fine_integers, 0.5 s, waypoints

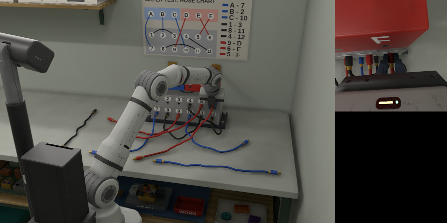R 755 -236 978, 49 7 -87, 12 -99 -1, 15. Base. Camera -846 -581 1739, 85 30 -44, 33 -94 -1
75478,-23624,97787,-29927,-1684,-7959,1486,0,0,0

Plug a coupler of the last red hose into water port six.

75238,-23658,97710,-29854,-1659,-8471,1184,10,0,0
